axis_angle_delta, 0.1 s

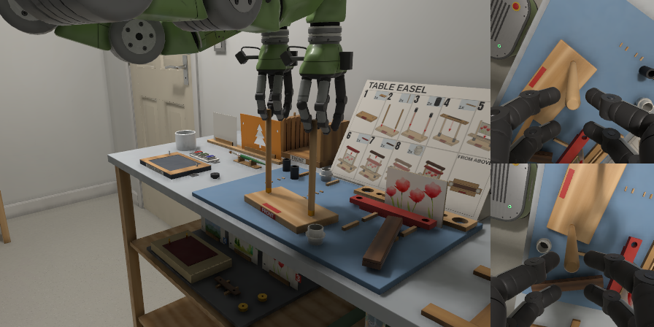R 525 -76 226, 0 0 -100, 96 28 0, 22, tips 19 -19 147, 18 19 147, -18 19 146, -18 -19 146. L 549 85 225, 0 -1 -100, 87 50 -1, 23, tips 19 20 146, 18 -19 146, -18 -19 146, -18 19 146. Base. Camera -61 -593 381, 58 76 -29, 79 -62 -2

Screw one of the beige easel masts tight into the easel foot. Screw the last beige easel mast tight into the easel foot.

right position: 0.8 0.4 0.0; rotation: 0.00 0.00 1.00 28.6; gripper: 2.2; thumb: 0.0 0.0 0.0; index: 0.0 0.1 0.0; middle: 0.0 0.0 0.0; ring: 0.0 0.0 0.0
left position: 0.6 0.6 0.0; rotation: 0.00 -0.01 1.00 28.4; thumb: 0.0 0.0 0.0; index: 0.0 0.0 0.0; middle: 0.0 0.0 0.0; ring: 0.0 -0.1 0.0
base: 0.0 0.0 0.0
